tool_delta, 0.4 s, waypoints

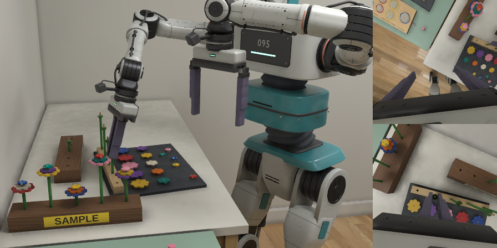R -220 504 1285, -23 97 -11, -43 0 90, 17. L 79 321 1085, 0 100 0, -75 0 66, 128. Camera 602, 0 30 95, 100 -1 0

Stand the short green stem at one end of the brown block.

R515503460500500500493 L500500500
